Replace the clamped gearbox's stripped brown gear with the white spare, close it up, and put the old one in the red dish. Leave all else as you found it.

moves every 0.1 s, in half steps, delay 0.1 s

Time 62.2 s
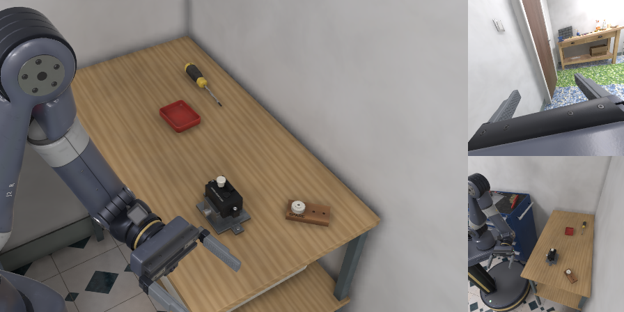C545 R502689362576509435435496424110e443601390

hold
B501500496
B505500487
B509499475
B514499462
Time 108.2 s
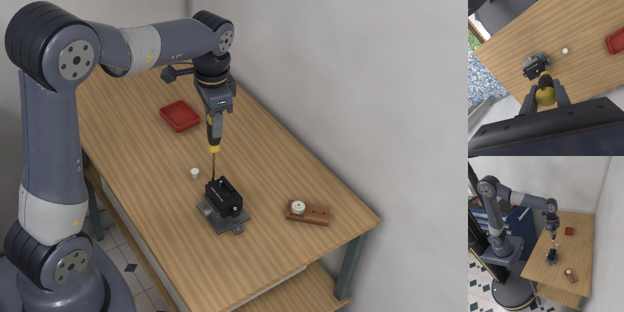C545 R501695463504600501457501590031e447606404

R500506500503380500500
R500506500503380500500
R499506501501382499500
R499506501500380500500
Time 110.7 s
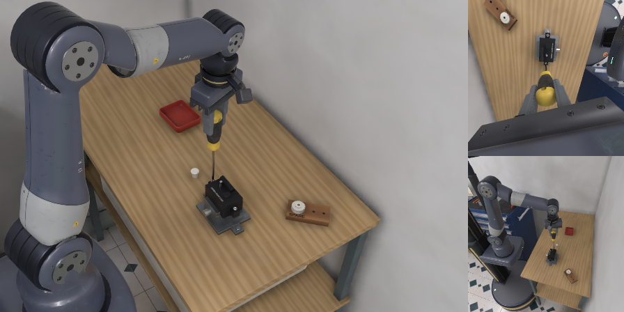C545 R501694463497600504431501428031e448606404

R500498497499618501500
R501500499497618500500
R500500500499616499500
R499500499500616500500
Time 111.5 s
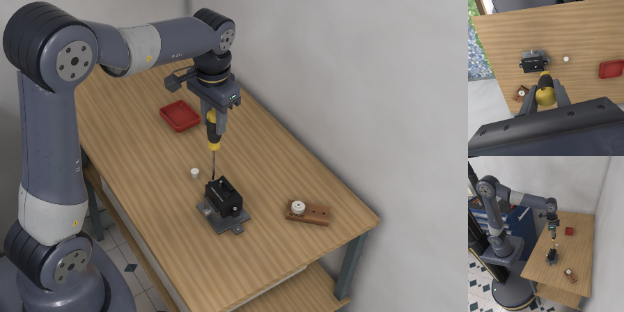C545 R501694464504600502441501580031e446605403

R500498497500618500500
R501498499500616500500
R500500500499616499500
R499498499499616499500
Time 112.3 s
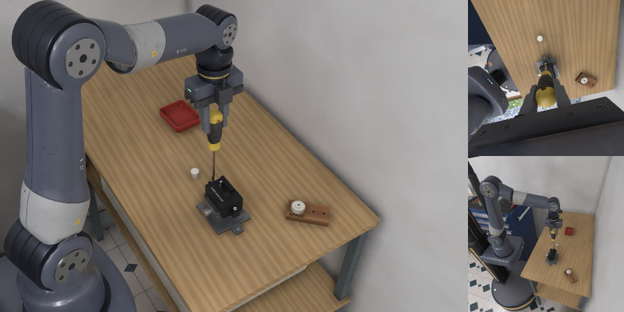C545 R501694463501600495594501534031e449606406

R500506497500568500500
R499512499500518500500
R499510499500456500500
R500506500501408499500
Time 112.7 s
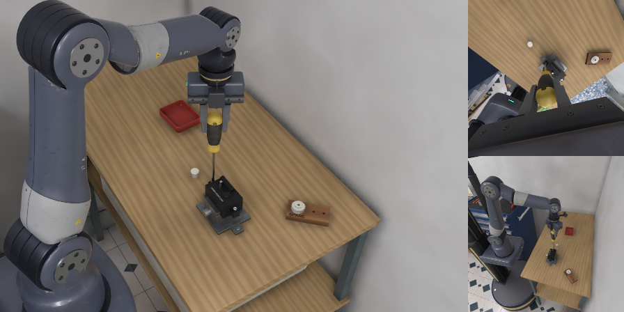C545 R501695463500600495599501511031e449607407

R501506499503388500500
R501506499501384501500
R500506500503380500500
R500506500501380499500
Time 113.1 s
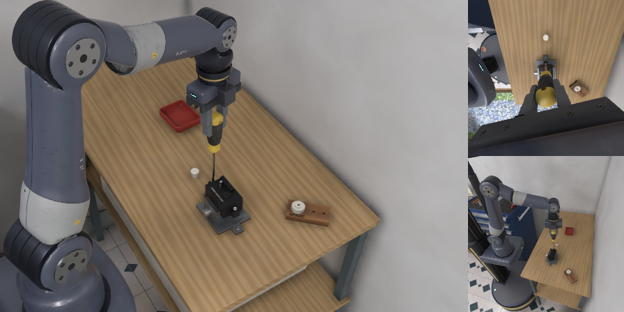C545 R501695463503600497551501586031e448606405

R500506500501382499500
R500506500503382500500
R500506500503382500500
R500506500503382500500
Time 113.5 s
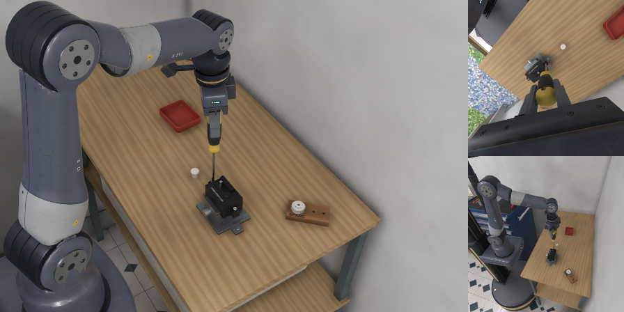C545 R501695463505600501466501594031e447606404

R500506500503382500500
R500506500503382500500
R500506500503380500500
R500506500503380500500
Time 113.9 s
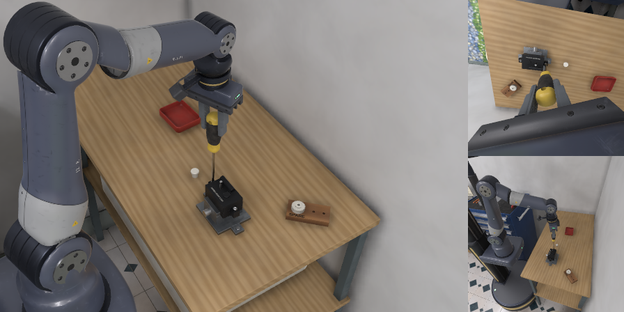C545 R501695463503600504411501545031e447605403

R500506500500380500500
R500506500500382500500
R500506500503382500500
R499506499503382500500
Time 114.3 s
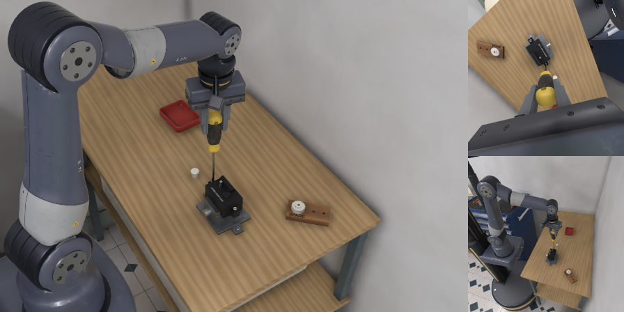C545 R501695463499600504408500460031e448606403

R500506500503382500500
R500506500503380500500
R500506500501382501500
R500506500503388500500
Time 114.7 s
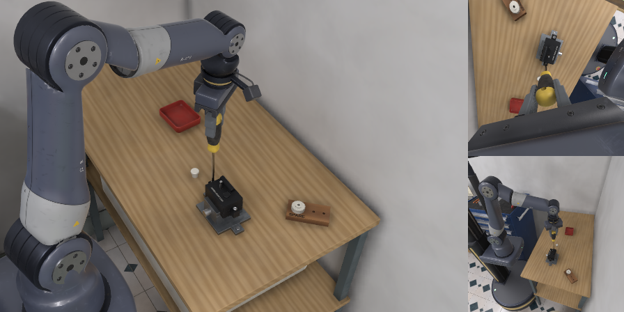C545 R501695463495600501482500402031e450606405

R499506499503430500500
hold
R500506500500494500500
hold
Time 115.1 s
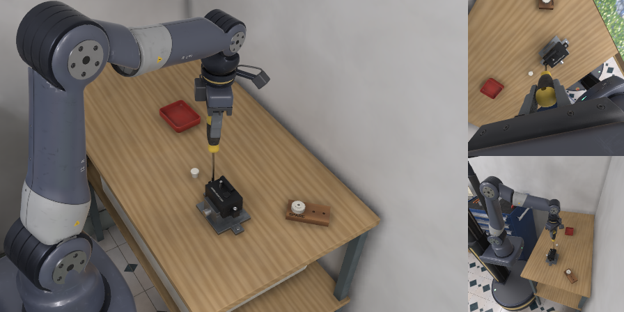C545 R501695463495600500512500401031e450606406

hold
hold
R500498497
R500490497501506501500
R499490499500548500500
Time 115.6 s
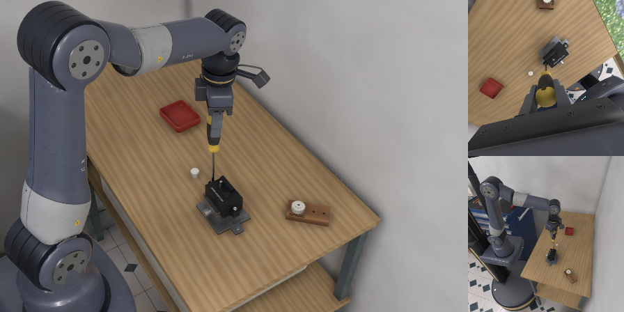C545 R501695463495600500512500401031e450607406

R500494500500592500500
R500498500500612500500
R501498499500614500500
R499498499497616500500
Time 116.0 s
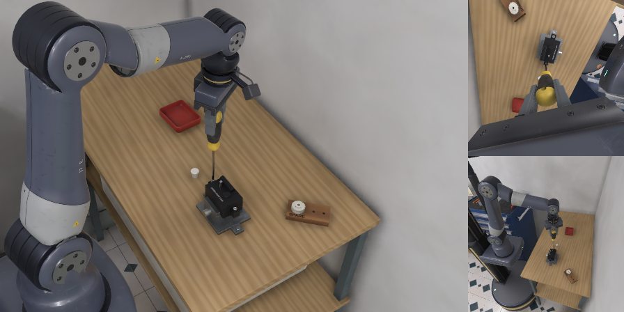C545 R501694463496600503447501415031e449606404

R499498499497616500500
R499500499500616500500
R500500497500616500500
R501498499500616500500
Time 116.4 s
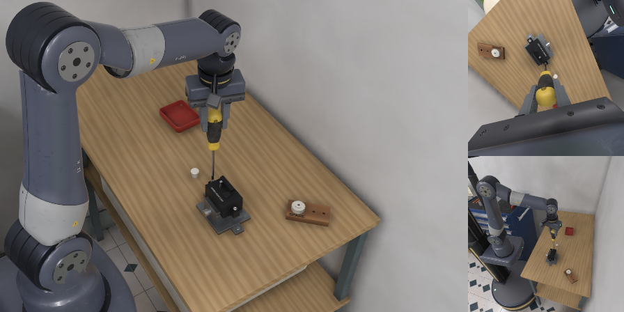C545 R501694463500600505401501485031e447605403

R501498499500618500500
R499500499499616501500
R499500499499616501500
R500498500500618500500
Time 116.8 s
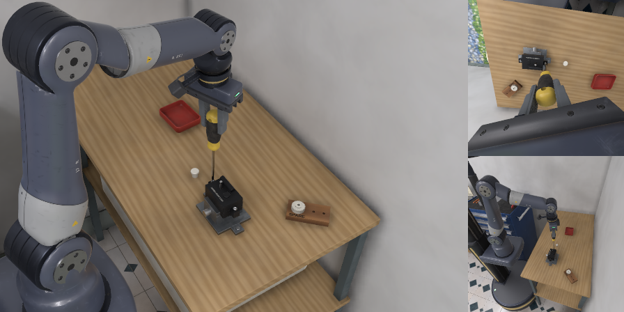C545 R501694463503600503424500565031e446605402

R501498499500618500500
R501500499500616500500
R501500499499616501500
R500498497499616501500
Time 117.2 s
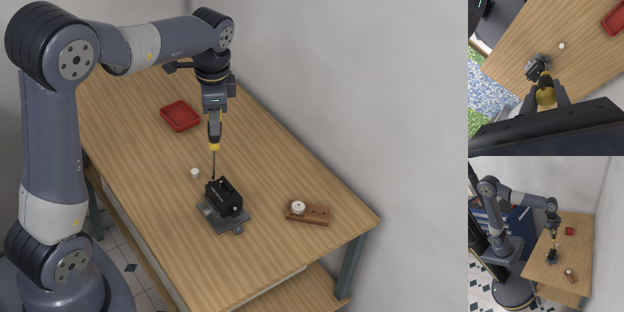C545 R501694464504600499513501599031e447606404

R500498497499618499500
R499498499499616499500
R499498499500616500500
R501500499500618500500
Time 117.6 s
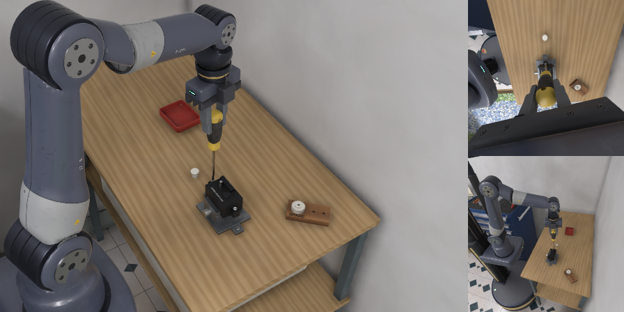C545 R501694463502600496578501563031e448606405

R501500499500608500500
R500506497500566500500
R500512497500516500500
R500510497500456500500
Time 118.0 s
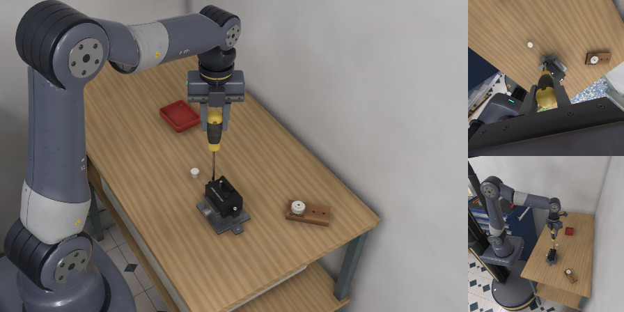C545 R501695463499600495600501506031e449607406

R500506500501408499500
R500506500501388499500
R500506500501380499500
R501506499503380500500
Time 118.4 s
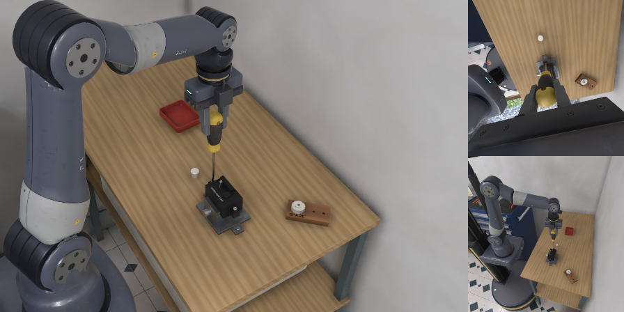C545 R501695463502600496576501565031e448606406

R501506499503382500500
R500506500501380499500
R501506501501382499500
R501506501501382499500
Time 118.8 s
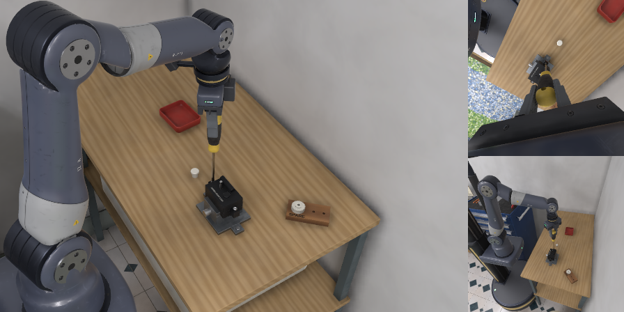C545 R501695463505600500488501599031e447606404

R500506500503380500500
R500506500503382500500
R500506500503380500500
R500506500503380500500
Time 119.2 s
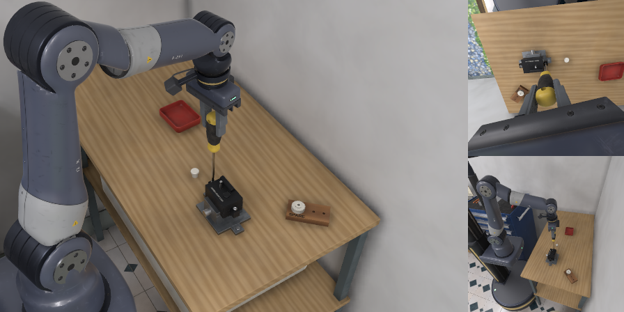C545 R501695463503600503423501564031e447605403

R500506500503380500500
R500506500503382500500
R500506500503382500500
R500506500503380500500
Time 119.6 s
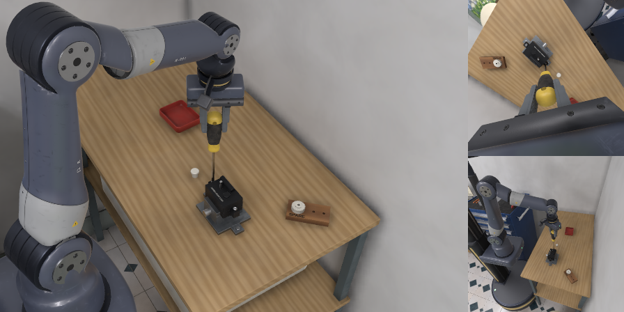C545 R501695463500600504402500482031e447606403

R500506500503380500500
R500506500503380500500
R500506500503380500500
R500506500501382499500
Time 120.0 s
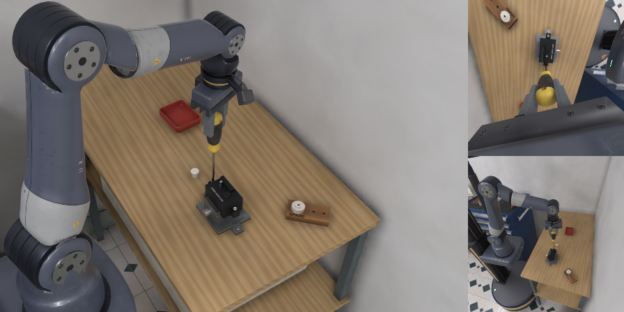C545 R501695463496600503451500413031e449606404

R499506499501390499500
R499506499503430500500
hold
R500506500500494500500
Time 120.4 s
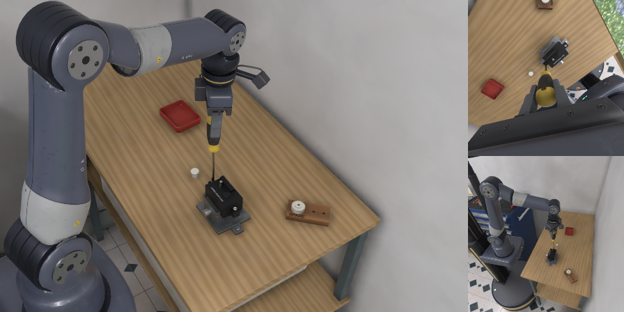C545 R501695463495600500512501401031e450606405

hold
hold
R500498500
R500490500500508500500
R500490500500548500500
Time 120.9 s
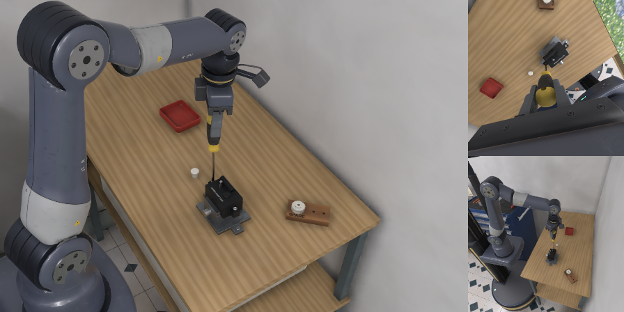C545 R501695463495600499512500401031e450607406

R500494497500590500500
R500498497500610500500
R500498497500618500500
R499498499500616500500
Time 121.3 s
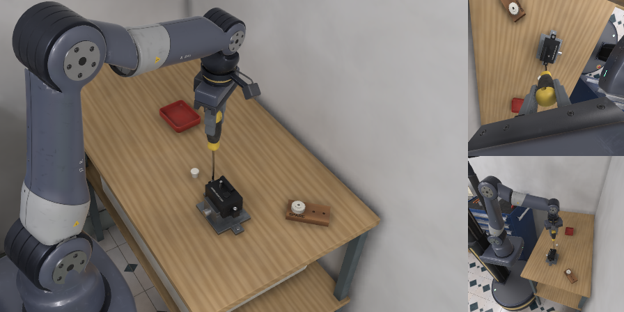C545 R501694463496600503448501414031e449606404

R499498499500616500500
R500498500500618500500
R501500499499616501500
R501500499499616501500
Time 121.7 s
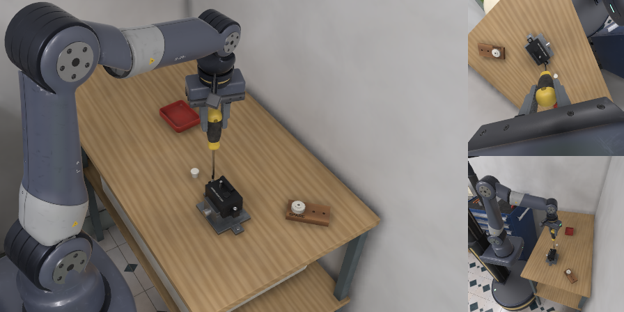C545 R501694463500600505401501485031e447605403

R500500500499616501500
R499498499500616500500
R500498497499616499500
R500498497499616501500
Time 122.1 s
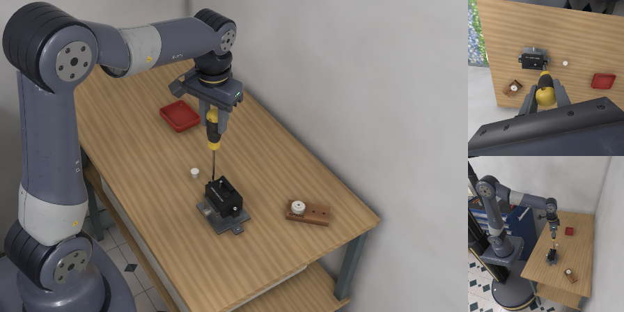C545 R501694463504600503424501565031e446605402

R500500500499618501500
R501500499500616500500
R501500499499616499500
R500498497500618500500
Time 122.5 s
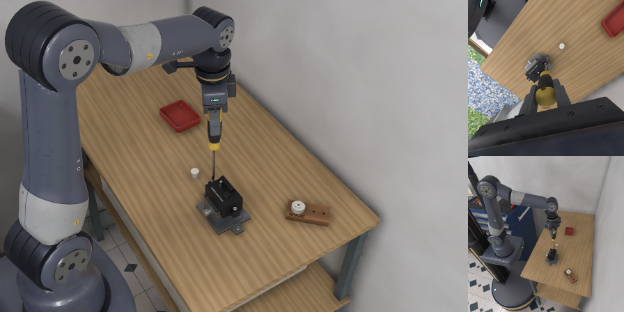C545 R501694463504600499502501600031e447606404

R499498499500616500500
R499498499500618500500
R501498499500618500500
R501498499500616500500
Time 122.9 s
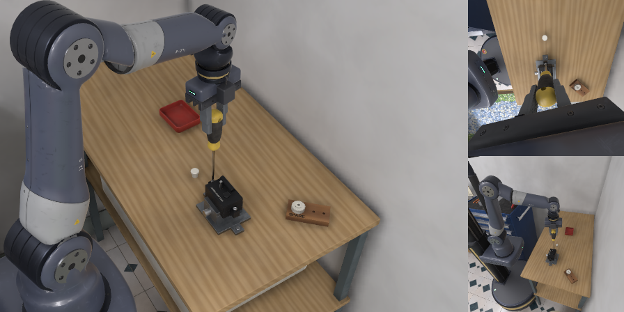C545 R501694463502600496584501554031e448606405

R500500497499608499500
R500508497497568500500
R499514499500516500500
R500510500501456501500
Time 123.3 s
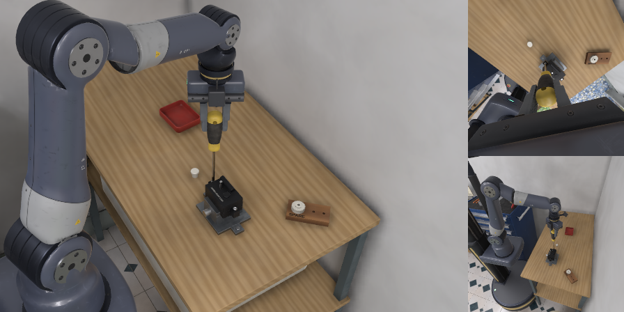C545 R501695463499600495600501506031e449607406

R500506500503408500500
R500506500503386500500
R499506499503382500500
R500506500503384500500
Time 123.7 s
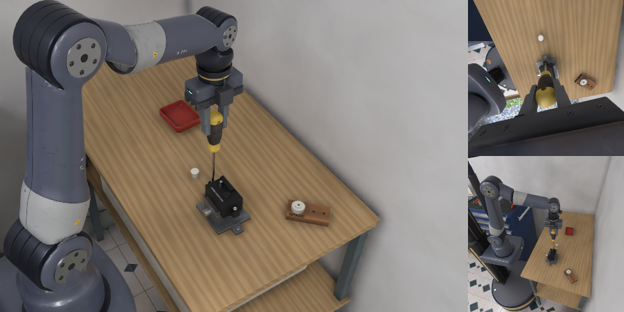C545 R501695463502600496576501565031e449606406

R500506500503380500500
R500506500503380500500
R500506500503380500500
R500506500503380500500
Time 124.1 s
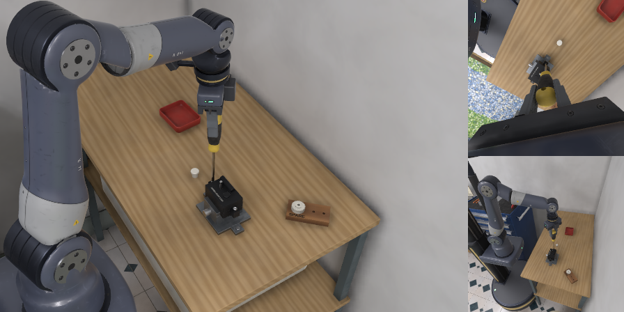C545 R501695463505600500488501599031e447606404

R500506500503382500500
R500506500503382500500
R500506500503382500500
R500506500501382499500
